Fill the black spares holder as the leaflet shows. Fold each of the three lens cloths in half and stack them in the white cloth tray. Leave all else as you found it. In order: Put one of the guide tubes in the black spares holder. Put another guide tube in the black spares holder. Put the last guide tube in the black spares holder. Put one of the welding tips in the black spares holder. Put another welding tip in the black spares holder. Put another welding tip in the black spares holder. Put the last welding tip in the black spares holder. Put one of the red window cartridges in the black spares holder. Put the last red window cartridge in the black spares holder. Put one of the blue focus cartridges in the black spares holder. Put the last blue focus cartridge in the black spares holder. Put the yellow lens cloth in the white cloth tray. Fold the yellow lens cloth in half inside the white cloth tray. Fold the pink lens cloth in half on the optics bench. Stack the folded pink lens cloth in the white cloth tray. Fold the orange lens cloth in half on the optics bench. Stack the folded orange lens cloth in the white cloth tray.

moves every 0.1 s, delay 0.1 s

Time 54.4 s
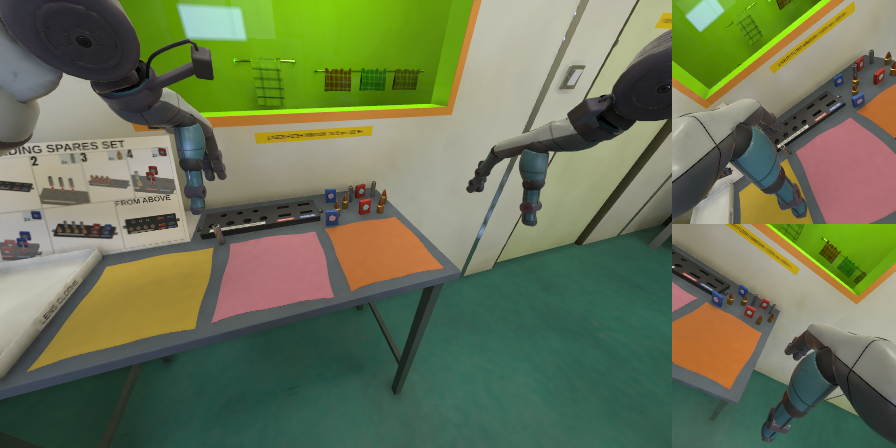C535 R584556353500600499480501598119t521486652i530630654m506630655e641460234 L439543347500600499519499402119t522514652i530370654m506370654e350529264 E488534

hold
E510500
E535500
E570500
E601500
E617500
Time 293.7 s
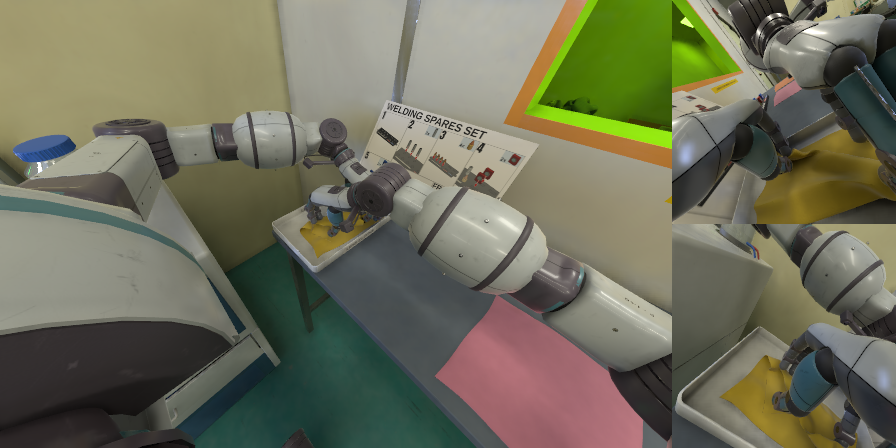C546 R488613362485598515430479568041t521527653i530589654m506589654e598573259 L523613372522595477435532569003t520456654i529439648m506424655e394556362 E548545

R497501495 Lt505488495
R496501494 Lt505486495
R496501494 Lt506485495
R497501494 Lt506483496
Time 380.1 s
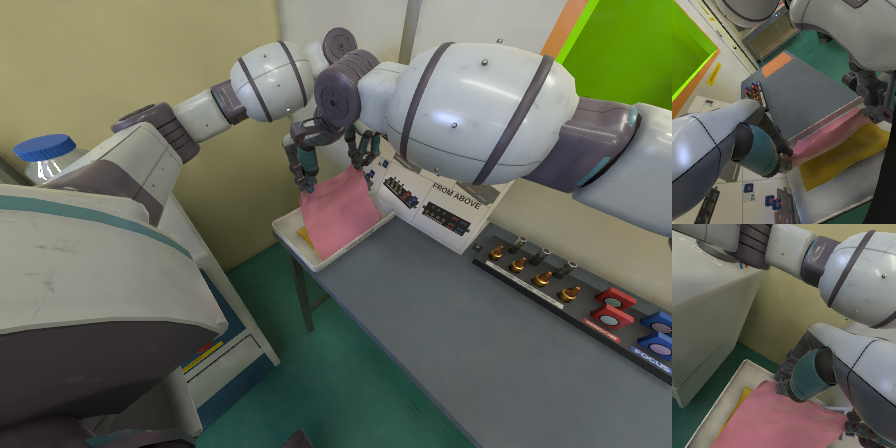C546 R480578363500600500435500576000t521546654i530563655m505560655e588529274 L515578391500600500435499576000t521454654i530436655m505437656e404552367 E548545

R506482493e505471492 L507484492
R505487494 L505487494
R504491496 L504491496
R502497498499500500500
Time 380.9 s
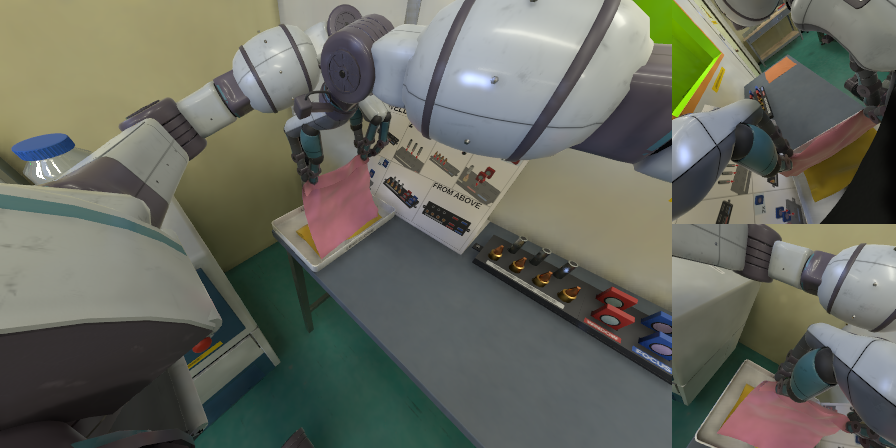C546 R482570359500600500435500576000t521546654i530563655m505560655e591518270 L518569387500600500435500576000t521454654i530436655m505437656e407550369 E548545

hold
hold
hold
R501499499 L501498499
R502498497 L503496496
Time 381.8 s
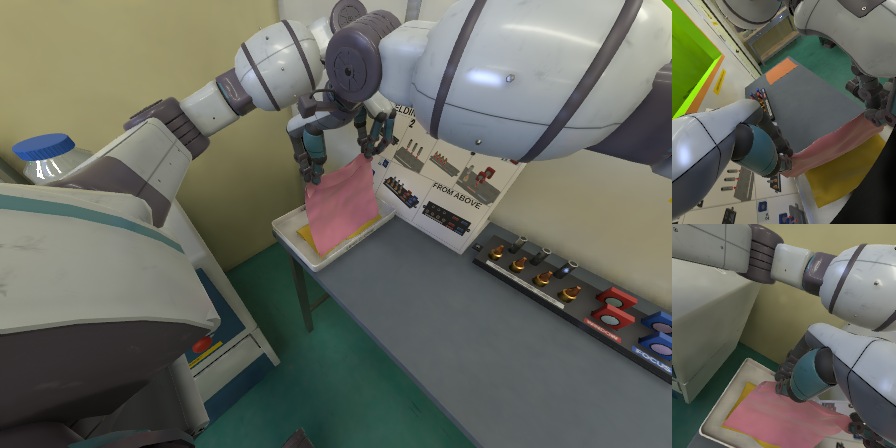C546 R484569357500600500435500576000t521546654i530563655m505560655e593518269 L520566384500600500435500576000t521454654i530436655m505437656e409550369 E548545

R508495491 L509488489
R506495492 L509488489
R505496494500501500500 L507491492
R504498496 L505495495
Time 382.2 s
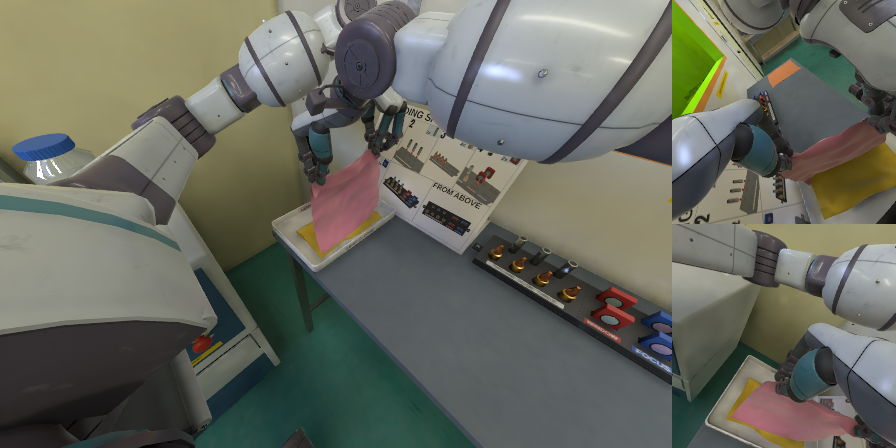C546 R487567354500600500435500576000t521546654i530563655m505560655e596517266 L524561380500600500435500576000t521454654i530436655m505437656e412550370 E548545

L502498498
hold
hold
R500500500
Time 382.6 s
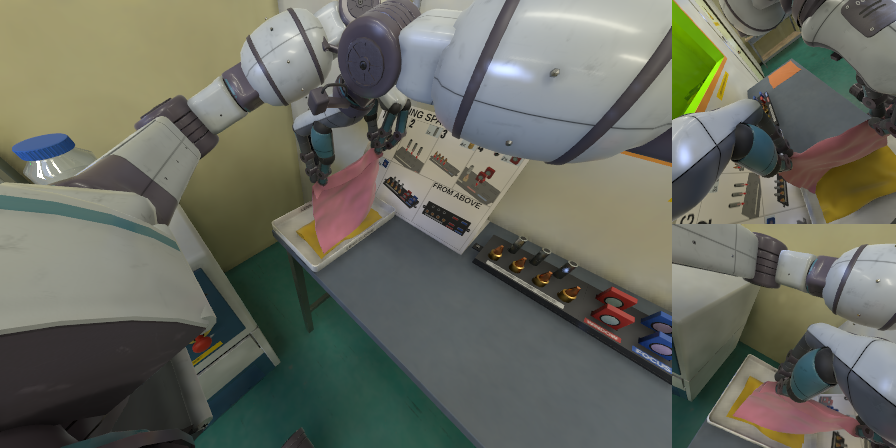C546 R488567353500600500435500576000t521546654i530563655m505560655e597517265 L525561379500600500435500576000t521454654i530436655m505437656e414550371 E548545

hold
hold
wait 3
R501497499 L500497499
R502494497 L502495498
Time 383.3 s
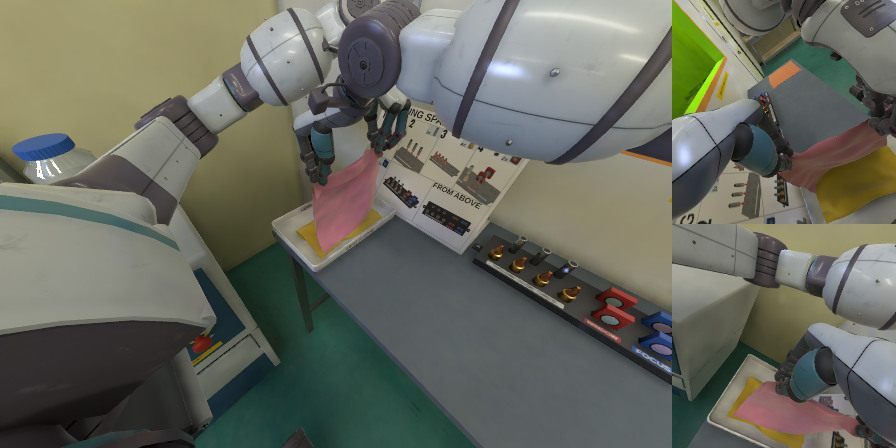C546 R488567353500600500435500576000t521546654i530563655m505560655e597517265 L525561379500600500435500576000t521454654i530436655m505437656e414550371 E548545

R503489496e504490494 L504491496
R505485494 L506489493
R507482493 L508489490
R508482491 L511493487e507497502
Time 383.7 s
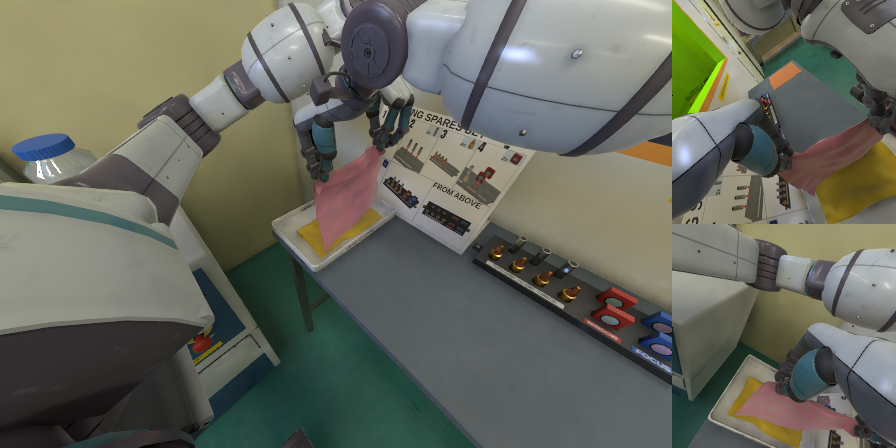C546 R489563351500600500435500576000t521546654i530563655m505560655e598514263 L526558377500600500435500576000t521454654i530436655m505437656e415550371 E548545

R510485488501499500500 L513496486
R512490485 L513498486500500499500
R514496484500500500500 L513500486
R514499484 L513501486
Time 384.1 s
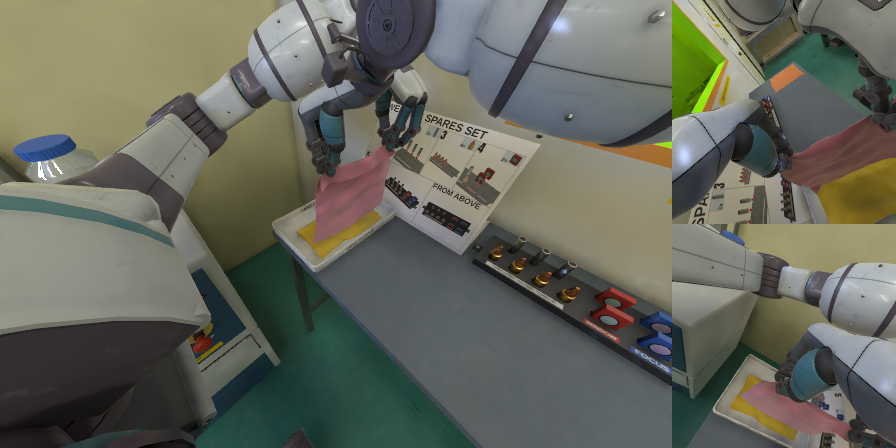C546 R493557347500600501435499576000t521546654i530563655m505560655e602512258 L531556372500600500435500576000t521454654i530436655m505437656e419550372 E548545

R514500484 L513500485
R515500483 L512500486
R515499483e514499483 L512500486
R515501482e512496483 L512501485500501500500
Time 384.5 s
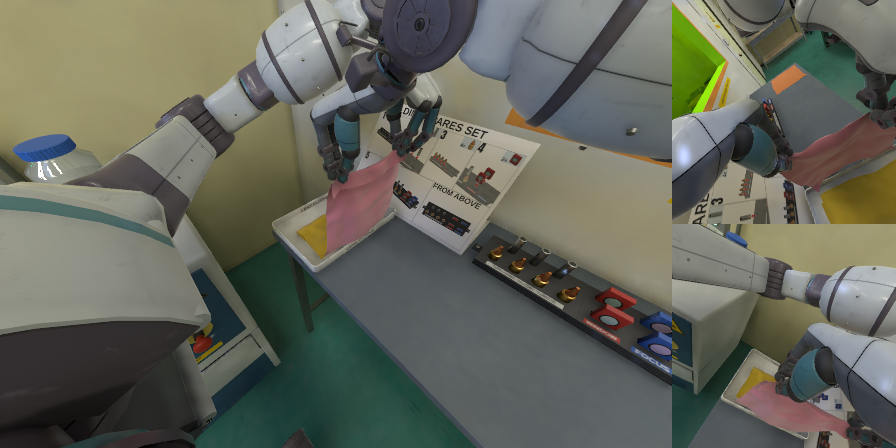C546 R499557340500600501435499576000t521546654i530563655m505560655e608513252 L536556366500600500435500576000t521454654i530436655m505437656e423551373 E548545

R514503483e513500483 L512504486
R514506485 L511508488
R510511489 L508512492e501502500
R507514493 L505514495
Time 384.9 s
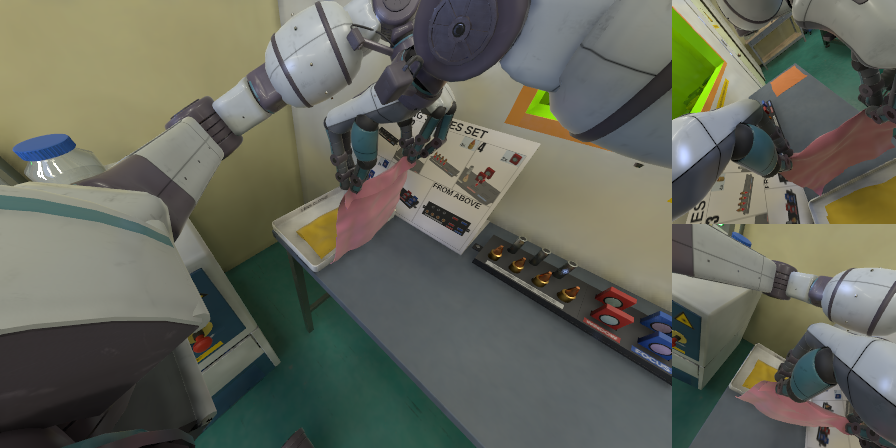C546 R505558333500600501435499576000t521546654i530563655m505560655e614513245 L540557361500600500435500576000t521454654i530436655m505437656e427552374 E548545

R502514496 L502512497
R501509498 L501509498
R501505500500500499500
R501502500
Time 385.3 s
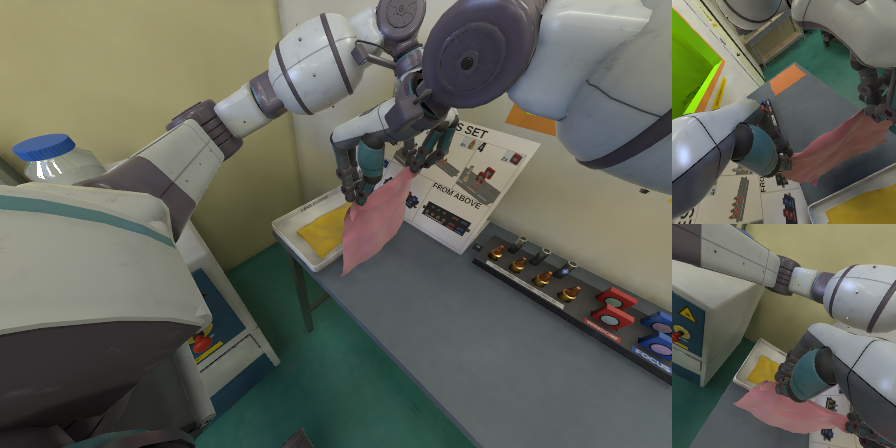C546 R506563331500600501435499576000t521546654i530563655m505560655e616516243 L542562359500600500435500576000t521454654i530436655m505437656e426553373 E548545

hold
hold
hold
hold
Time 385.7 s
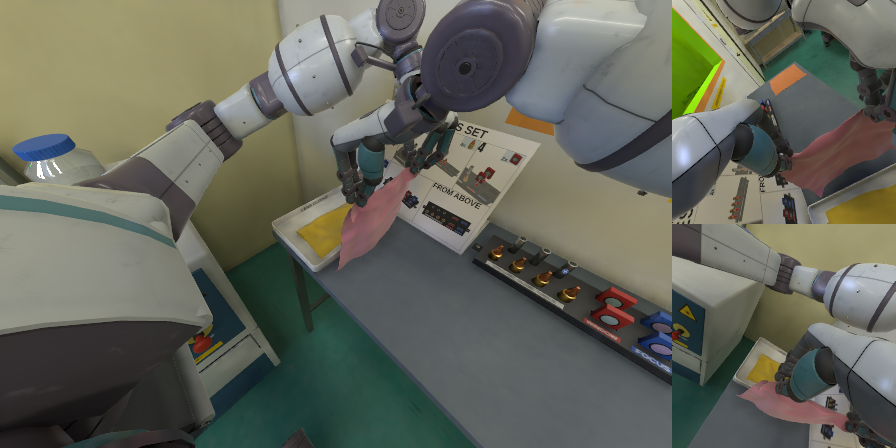C546 R507563331501600501435500576000t521546654i530563655m505560655e616516243 L542562359500600500435500576000t521454654i530436655m505437656e426553373 E548545

hold
hold
hold
hold
